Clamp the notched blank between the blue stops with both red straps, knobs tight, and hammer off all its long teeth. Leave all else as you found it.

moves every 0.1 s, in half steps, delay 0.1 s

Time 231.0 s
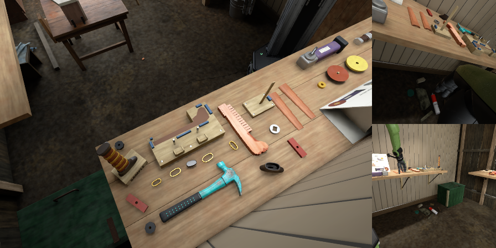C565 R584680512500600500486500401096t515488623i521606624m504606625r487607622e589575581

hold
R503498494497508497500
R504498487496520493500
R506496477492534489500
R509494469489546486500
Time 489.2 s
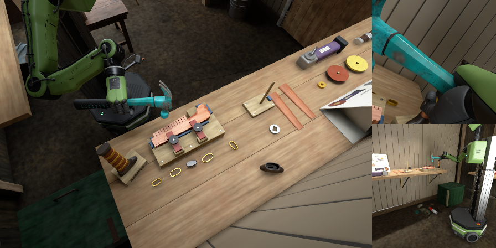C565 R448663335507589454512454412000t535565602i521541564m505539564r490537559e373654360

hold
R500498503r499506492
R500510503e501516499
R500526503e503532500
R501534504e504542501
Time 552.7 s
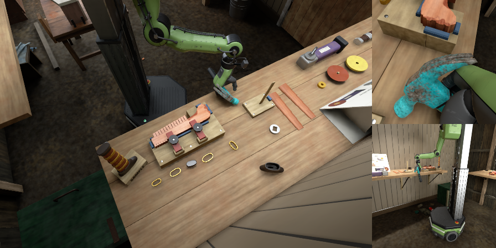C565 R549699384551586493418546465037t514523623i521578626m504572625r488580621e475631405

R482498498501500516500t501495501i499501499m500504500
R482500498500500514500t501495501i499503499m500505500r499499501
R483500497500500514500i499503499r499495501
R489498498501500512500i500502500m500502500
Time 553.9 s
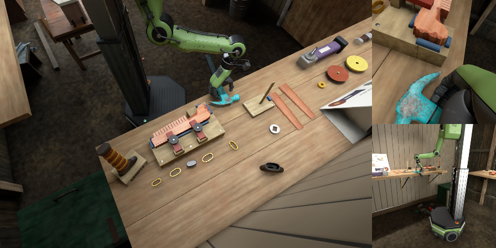C565 R543699383538592494413534465048t515516625i521580626m505578625r487579621e477630404

hold
R502502499m499498500
Ri501498500
hold
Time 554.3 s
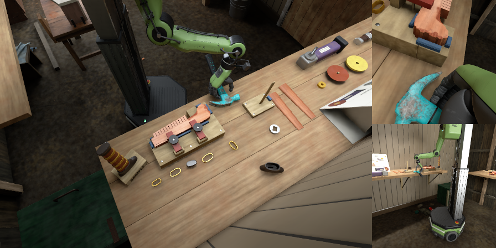C565 R543699383538592494413534465047t515516625i521578625m504577625r487579621e478630404

hold
hold
Rm500501500
R501500502501502504500
R499502503501504509500
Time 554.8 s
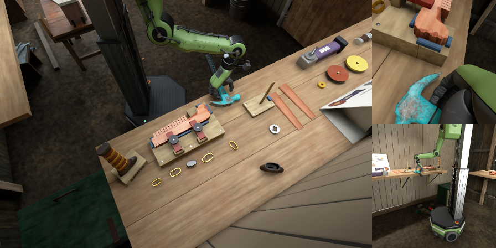C565 R543699383537593493412533465046t515516625i522577626m504577625r487579621e478630404

R498504504502506513500
R498506504503508515500i499501500
R498506504503508515500
R498504504503508515500i500501500
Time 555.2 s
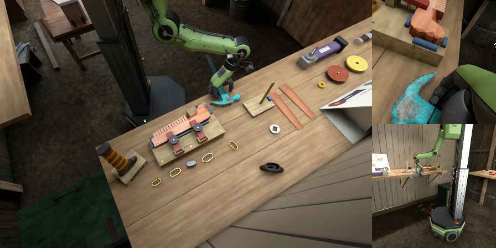C565 R543700384527596494408524471047t515516625i521578626m504577625r487579621e485628406

R498504504503508515500
R498504504502506513500
R498504504502506513500
R498504504503506512500
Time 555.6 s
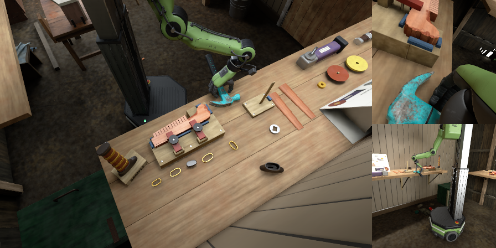C565 R542701384517598494404515476047t515516625i521578626m504577625r487579621e491626407

R498504504502504511500
R498502504502504511500
hold
R500500500501502504500
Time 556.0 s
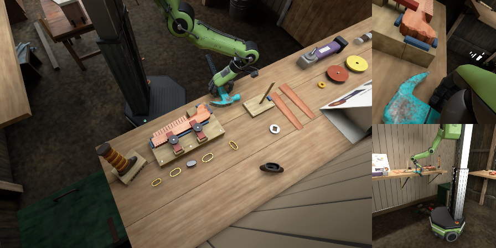C565 R541702385510599495403509479047t515516625i521578626m504577625r487579621e497623407

hold
R500500500500500500500t500509500i500491500m500492500r500492500
Rt500512500i500488500m500488500r500488500
Rt500504500i500497500m500499500r500493500
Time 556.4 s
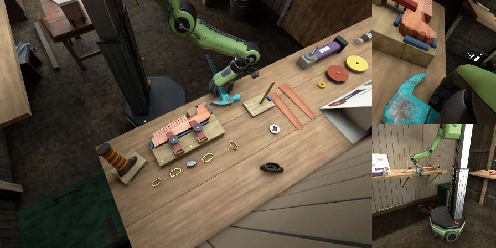C565 R541702385510599495403509479034t515521625i521570626m504570625r487572622e497623407

Rt501517496i499493498m501498499r500496500
Rt503532488i499485495m501494497
Rt505542481i499478492m501488496
Rt505538482i500478492r501493498
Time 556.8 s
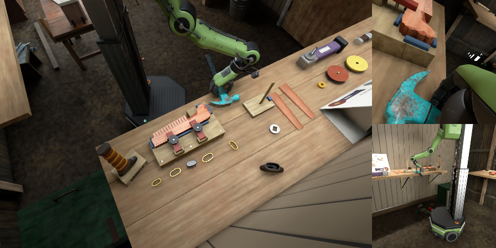C565 R541702385509599495403508479026t515528623i521569625m504569624r487569622e497623407

Rt505540481i499473490m500487496
Ri499473490
Rt504538482i500475491
Rt503534485i501479493m500490497r500496499
